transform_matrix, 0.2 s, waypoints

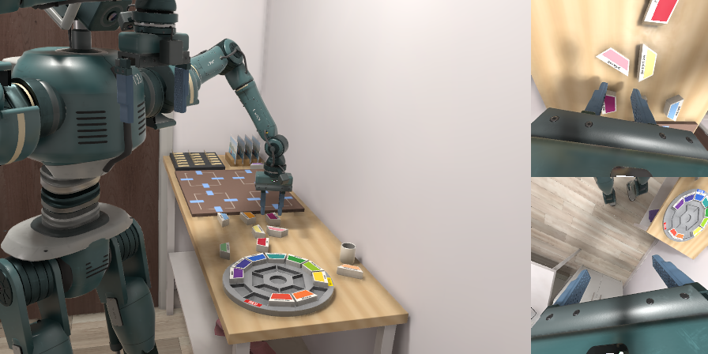R 336 -105 503, 0 0 -100, 0 100 0, 110. L 155 589 65, 0 -1 -100, -79 -61 0, 42. Base. Camera 940 -722 683, -50 81 -32, 83 55 7
right matrix: -1.000 0.000 0.000 0.336 0.000 1.000 0.000 -0.105 0.000 0.000 -1.000 0.503; gripper: 0.110
left matrix: 0.611 -0.792 0.003 0.155 -0.792 -0.611 -0.012 0.589 0.011 0.005 -1.000 0.065; gripper: 0.042
base: 0.000 0.000 0.000

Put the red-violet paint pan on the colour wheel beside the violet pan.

right matrix: -1.000 0.000 0.000 0.337 0.000 1.000 0.000 -0.105 0.000 0.000 -1.000 0.503
left matrix: 0.745 -0.667 0.005 0.137 -0.667 -0.745 -0.011 0.628 0.011 0.005 -1.000 0.061
